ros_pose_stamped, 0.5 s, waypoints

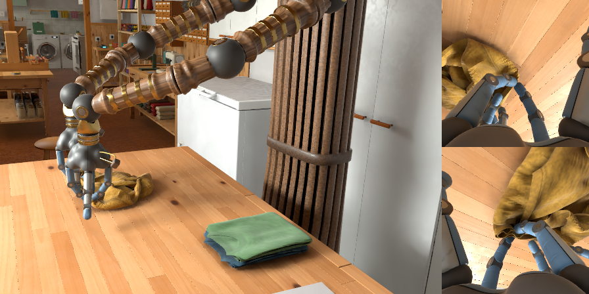R 801 -123 895, 1 9 -100, 33 94 9, 182, tips 0 -142 158, 9 0 175, 0 60 179, -10 0 175. L 815 45 896, -1 -9 -100, 33 94 -9, 191, tips 0 151 152, 9 0 175, 0 -60 179, -9 0 175. Base. Camera 1160 1313 1440, -52 -81 -28, -85 53 3
right_pose: {position: {x: 0.8012, y: -0.1232, z: 0.8954}, orientation: {x: -0.169, y: -0.985, z: -0.044, w: 0.003}}
right_gripper: {position: 0.1822}
right_thumb: {thumb_x: 0.0000, thumb_y: -0.1420, thumb_z: 0.1579}
right_index: {index_x: 0.0089, index_y: 0.0000, index_z: 0.1746}
right_middle: {middle_x: -0.0002, middle_y: 0.0598, middle_z: 0.1788}
right_ring: {ring_x: -0.0104, ring_y: 0.0004, ring_z: 0.1754}
left_pose: {position: {x: 0.8145, y: 0.0447, z: 0.8956}, orientation: {x: 0.168, y: 0.985, z: -0.045, w: 0.005}}
left_gripper: {position: 0.1912}
left_thumb: {thumb_x: 0.0000, thumb_y: 0.1509, thumb_z: 0.1524}
left_index: {index_x: 0.0090, index_y: -0.0001, index_z: 0.1747}
left_middle: {middle_x: 0.0003, middle_y: -0.0599, middle_z: 0.1791}
left_ring: {ring_x: -0.0092, ring_y: 0.0001, ring_z: 0.1747}
base: {forward: 0.0000, left: 0.0000, turn_left: 0.000}

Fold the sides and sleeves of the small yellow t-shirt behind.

right_pose: {position: {x: 0.7866, y: -0.1257, z: 0.9470}, orientation: {x: -0.133, y: -0.990, z: -0.045, w: 0.006}}
right_index: {index_x: -0.0030, index_y: 0.0000, index_z: 0.1667}
right_middle: {middle_x: -0.0002, middle_y: 0.0599, middle_z: 0.1787}
right_ring: {ring_x: 0.0015, ring_y: 0.0004, ring_z: 0.1678}
left_pose: {position: {x: 0.7874, y: 0.0443, z: 0.9470}, orientation: {x: 0.133, y: 0.990, z: -0.043, w: 0.003}}
left_gripper: {position: 0.1910}
left_thumb: {thumb_x: 0.0000, thumb_y: 0.1508, thumb_z: 0.1523}
left_index: {index_x: -0.0029, index_y: -0.0001, index_z: 0.1669}
left_ring: {ring_x: 0.0026, ring_y: 0.0001, ring_z: 0.1669}
